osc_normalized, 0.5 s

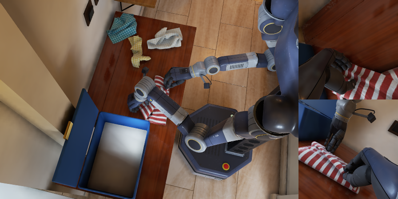R 414 -23 41, 44 33 -84, 84 19 51, 0, tips 14 39 124, 21 50 126, 3 49 125, -13 47 121, -28 49 110. L 517 89 24, -42 -6 -90, -90 -13 43, 33, tips 15 -23 124, 22 -70 125, 4 -71 125, -13 -72 121, -27 -74 109. Base. Camera 402 538 1233, 7 -37 -93, -97 -23 2

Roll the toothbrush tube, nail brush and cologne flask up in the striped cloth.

[0.000, 0.000, 0.000, 0.000, 0.000, 0.000, 1.00, 0.000, 0.000, 0.000, 0.000, 0.000, 0.000, 0.000, 0.000, 0.000, 0.000, 0.000, 0.000, 0.000, 0.000, 0.000, 0.072, 0.079, 0.003, 0.000, 0.000, 0.000, 0.27, 0.000, 0.000, 0.000, -0.007, -0.003, -0.004, 0.000, 0.000, 0.000, 0.000, 0.000, 0.000, 0.000, 0.000, 0.000, 0.000, 0.000, 0.000]
